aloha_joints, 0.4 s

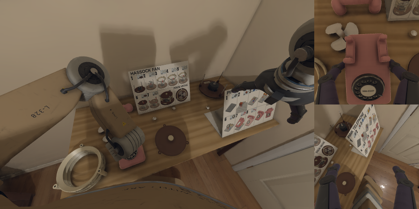R joints 155 17 -114 137 -77 28 -31, 322 -272 1220, 37 -37 -85, -71 -71 0, 126, tips 0 -74 146, 0 74 147. L joints 89 -11 -139 119 -76 -36 -20, 317 191 881, 46 21 -87, 41 -91 0, 99, tips 0 59 146, 0 -56 146. Torso joints 594. Base. Camera 90 4 1460, 64 6 -76, 9 -100 0
[1.559, -0.184, -2.428, 2.070, -1.322, -0.637, -0.346, 0.79, 0.000, 0.059, 0.146, 0.000, -0.056, 0.146, 2.701, 0.302, -1.989, 2.386, -1.344, 0.486, -0.548, 1.00, 0.000, -0.074, 0.146, 0.000, 0.074, 0.147, 0.594, 0.000, 0.000, 0.000]

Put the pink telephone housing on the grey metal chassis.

[1.572, -0.180, -2.417, 2.090, -1.322, -0.624, -0.340, 0.87, 0.000, 0.068, 0.145, 0.000, -0.065, 0.147, 2.708, 0.307, -1.984, 2.395, -1.343, 0.492, -0.544, 1.00, 0.000, -0.074, 0.146, 0.000, 0.074, 0.147, 0.594, 0.000, 0.000, 0.000]
